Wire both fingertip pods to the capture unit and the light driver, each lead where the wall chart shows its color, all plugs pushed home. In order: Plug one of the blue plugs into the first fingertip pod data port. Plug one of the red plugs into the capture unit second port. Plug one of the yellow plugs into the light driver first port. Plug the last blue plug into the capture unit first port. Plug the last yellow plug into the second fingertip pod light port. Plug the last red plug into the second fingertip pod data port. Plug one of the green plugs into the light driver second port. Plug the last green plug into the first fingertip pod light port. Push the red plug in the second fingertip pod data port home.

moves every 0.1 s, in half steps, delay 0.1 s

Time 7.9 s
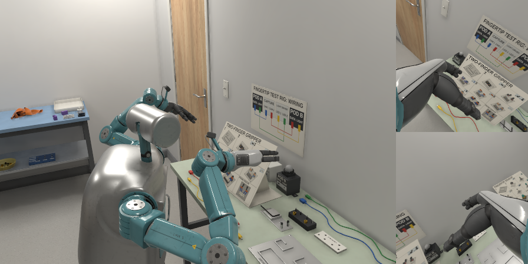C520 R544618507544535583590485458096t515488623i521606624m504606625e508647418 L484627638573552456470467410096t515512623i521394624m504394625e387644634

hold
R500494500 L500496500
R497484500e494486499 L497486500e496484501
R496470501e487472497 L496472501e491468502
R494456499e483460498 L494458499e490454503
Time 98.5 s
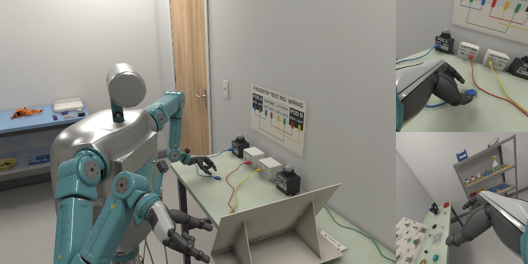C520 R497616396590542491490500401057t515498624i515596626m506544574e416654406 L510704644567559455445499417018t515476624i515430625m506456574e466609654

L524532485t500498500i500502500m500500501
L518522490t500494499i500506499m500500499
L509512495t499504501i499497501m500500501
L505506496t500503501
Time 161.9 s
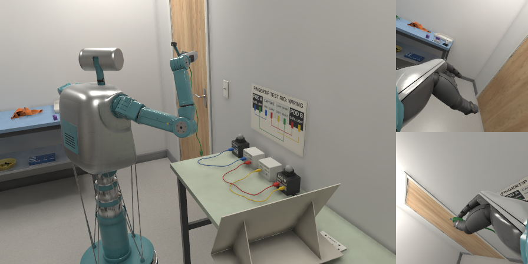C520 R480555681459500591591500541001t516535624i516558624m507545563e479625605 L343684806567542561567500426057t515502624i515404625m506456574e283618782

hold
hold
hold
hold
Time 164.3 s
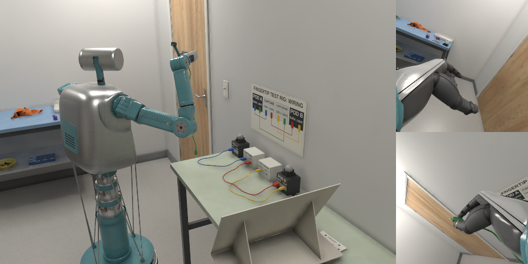C520 R480555681459500591591500541001t517535624i516558624m507545563e479625605 L343684806567542561567500426057t515502624i515404625m506456574e283618782

hold
hold
hold
hold
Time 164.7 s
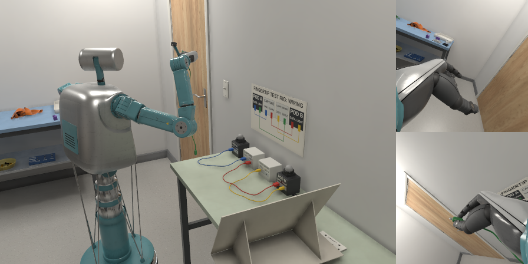C520 R480555681459500591591500541001t517535624i516558624m507545563e479625605 L343684806567542561567500426057t515502624i515404625m506456574e283618782

hold
hold
hold
hold
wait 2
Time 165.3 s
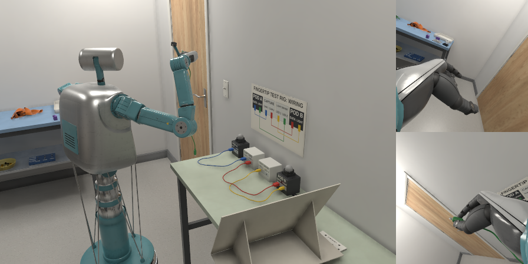C520 R480555681459500591591500541001t517535624i516558624m507545563e479625605 L343684806567542561567500426057t515502624i515404625m506456574e283618782

hold
hold
hold
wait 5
R500512500
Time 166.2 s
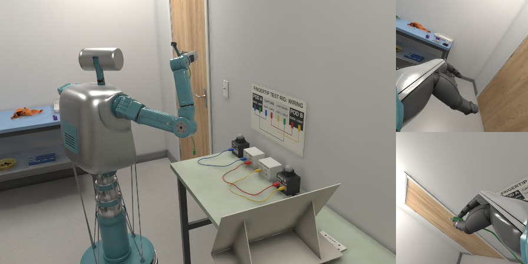C520 R480555681459500591591500541001t517535624i516558624m507545563e479625605 L343684806567542561567500426057t515502624i515404625m506456574e283618782

R500526497497502500500
R502544496493504498500
R502558496492504496500
R504570492491504495500
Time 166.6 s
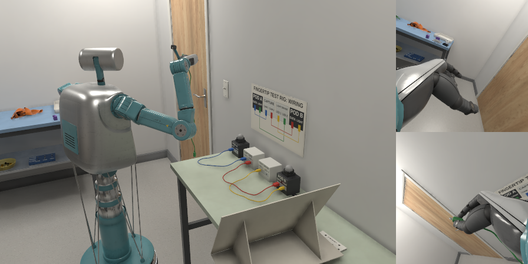C520 R480562680461503592592500539001t517535624i516558624m507545563e477632605 L343684806567542561567500426057t515502624i515404625m506456574e283618782

R510574484488506495500t501515495i502485494
R519576469485508497500t501518494i503482493
R526576456482510497500t502521492i504480491
R534576446481512495500t502524490i504477489
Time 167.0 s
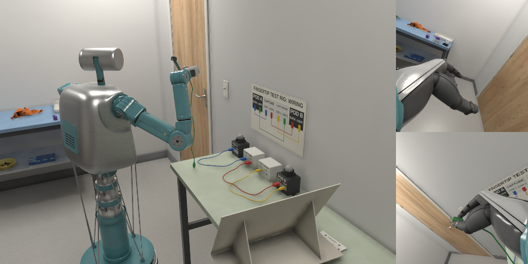C520 R483578675466513593594501534001t517536624i516558624m507545563e471645605 L343684806567542561567500426057t515502624i515404625m506456574e283618782

R540576441481514495500t502527488i504474487
R540576439479514497500t503528487i502473486
R538576440478514495500i502472486
R538576440478512495500
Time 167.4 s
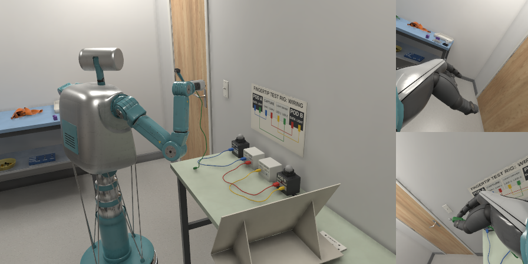C520 R492595662476527593597502524000t516536624i516558624m507546563e463655603 L343684806567542561567500426057t515502624i515404625m506456574e283618782

R541576440479514497500e459530482
R540576441481514495500e453526471
R538576440481514495500
R538576440479514497500
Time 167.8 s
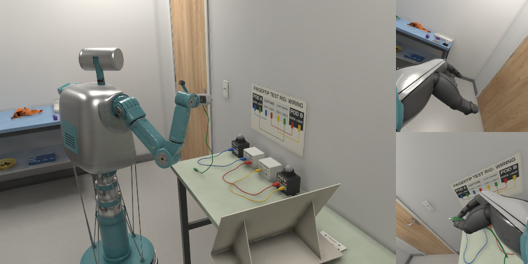C520 R501613649487541590599501514000t516536624i517558625m507546563e453661599 L343684806567542561567500426057t515502624i515404625m506456574e283618782

R541576443479514497500
R542576450482518497500
R544574459484524500500
R547570472488530502500
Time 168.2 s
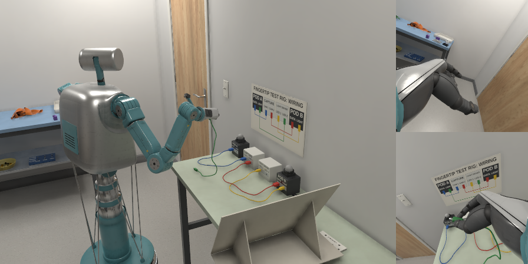C520 R510630637498553585600501502000t516536624i517558625m507546563e446666598 L343684806567542561567500426057t515502624i515404625m506456574e283618782

R550568485490532503500t505529487i505473486
R550568492493536504500
R552568494493538504500
R550568495493538504500
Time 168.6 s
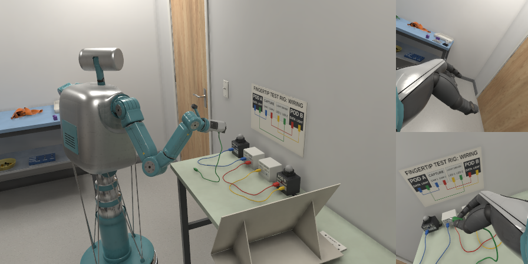C520 R522645633517559579597503477000t518536624i516558624m507546563e440671602 L343684806567542561567500426057t515502624i515404625m506456574e283618782

R551568496493538504500
R553568495495538504500
R554566497495538504500t500528487
R553566498493540504500
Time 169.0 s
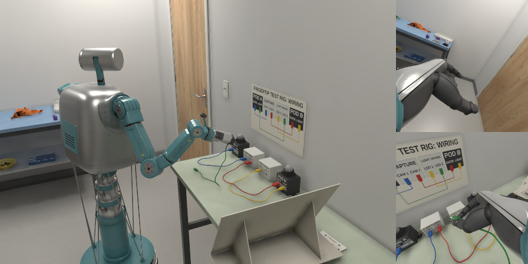C520 R534660631535564569587504451000t520537624i516558624m507546563e438675609 L343684806567542561567500426057t515502624i515404625m506456574e283618782

R553566498493540504500
R553566498494538502500
R556566498494538502500
R556568498494538502500
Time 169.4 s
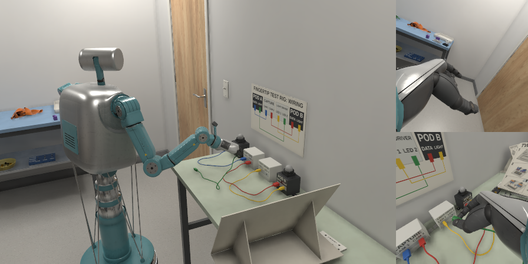C520 R545675629550568553570503429000t520537624i516558624m507546563e440678620 L343684806567542561567500426057t515502624i515404625m506456574e283618782

R556568498495538504500
R554566500495538504500
R554562500494536502500t499528487
R551558505494528502500
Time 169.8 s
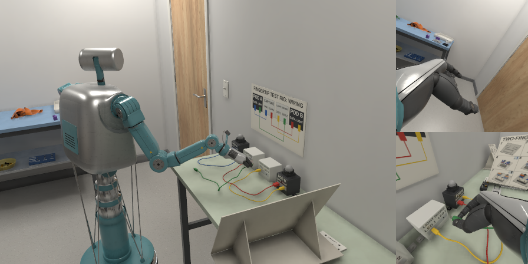C520 R557690627560572535549502413000t520537624i516558624m507546563e447676634 L343684806567542561567500426057t515502624i515404625m506456574e283618782

R546550509496520501500
R537538511499512498500
R526526510
R515512506
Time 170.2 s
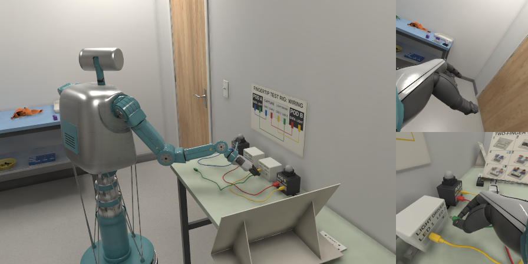C520 R566701628563573525538500407000t519537624i516558624m507546563e454671639 L343684806567542561567500426057t515502624i515404625m506456574e283618782

R508504504t498525489i505475488
Rt496518493i503481492m500500499
Rt495511496i502488495
hold
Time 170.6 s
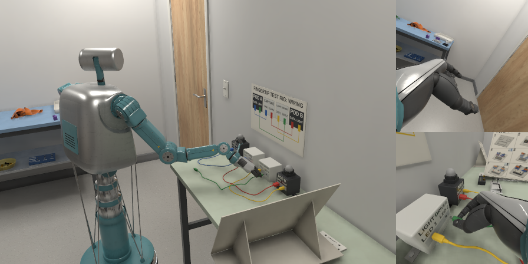C520 R568702629564573525537500407001t517536624i516558625m507546562e455671639 L343684806567542561567500426057t515502624i515404625m506456574e283618782

Rt499512496
R500500500t501512496m500500501
hold
R500500500500502500500t503513496i502488496
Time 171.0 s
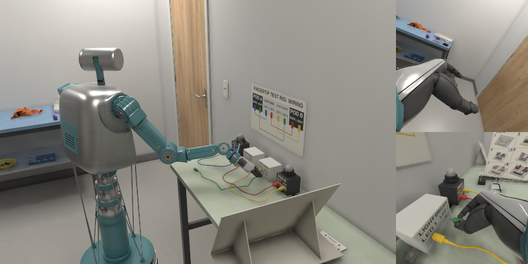C520 R568702629564573525537500407001t514535624i516558624m507545562e455671639 L343684806567542561567500426057t515502624i515404625m506456574e283618782

R504500502500508503500
R508500504498514504500
R508498504498516504500
R507498505498516504500
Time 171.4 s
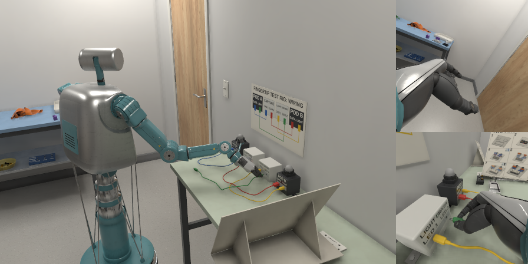C520 R569702629564574521531500405001t515536624i516558625m507545563e458668643 L343684806567542561567500426057t515502624i515404625m506456574e283618782

R507498505498514504500
R508498504498510501500
R507500502
R507500502
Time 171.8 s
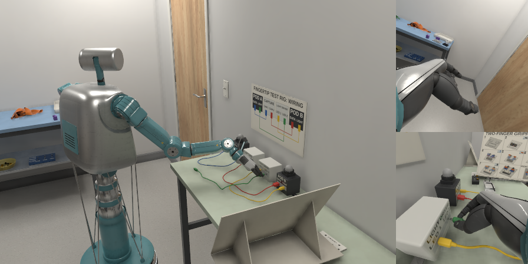C520 R570701630564575514522499402001t515536624i516558625m507545563e461665645 L343684806567542561567500426057t515502624i515404625m506456574e283618782

R507500502
R508500504
hold
R504498502500500500500t503514495i503486495
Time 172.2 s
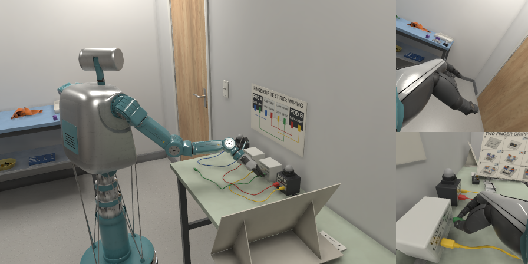C520 R572701630564576514522499402001t515536624i516558625m507545563e462664645 L343684806567542561567500426057t515502624i515404625m506456574e283618782

Rt504517493i503483493
Rt504520492i503480492
Rt504523491i504477490
Rt504526489i505475488
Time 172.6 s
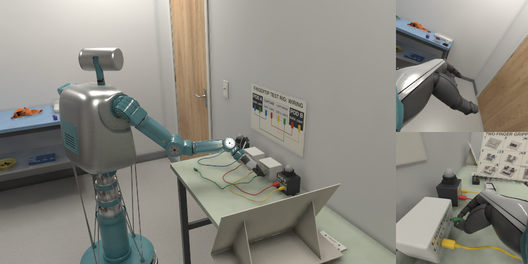C520 R572701630564576514522499402001t515536624i516558625m507546563e462663645 L343684806567542561567500426057t515502624i515404625m506456574e283618782

Rt505528487i506472486
R508502506504506502500
R515502511508510504500
R519500513
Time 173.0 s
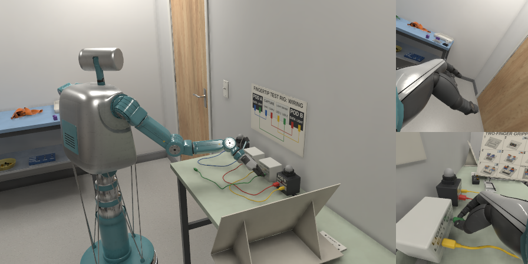C520 R572702630563576513519501402000t515537623i516558625m507546563e465661646 L343684806567542561567500426057t515502624i515404625m506456574e283618782

R520500512
hold
hold
R504500505
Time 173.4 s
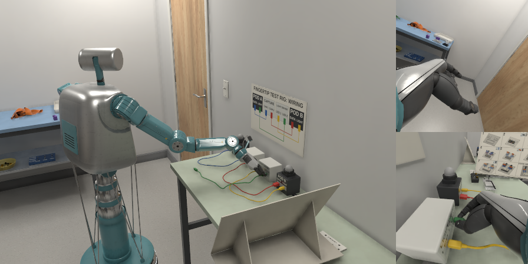C520 R574702631563577513517503401000t513538623i516559625m507546563e467659646 L343684806567542561567500426057t515502624i515404625m506456574e283618782

R501500502t509526488
R501500502
hold
hold
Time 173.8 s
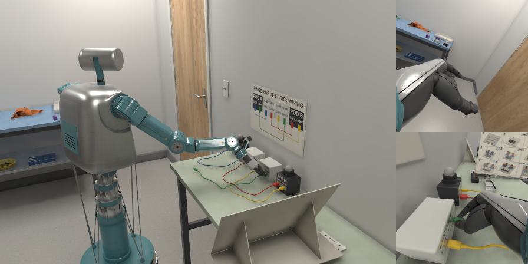C520 R574702631563576514517503402000t514538623i516559625m507546563e466660646 L343684806567542561567500426057t515502624i515404625m506456574e283618782

R503500503504504499500
R503500503509506498500
R505500506
R508500509
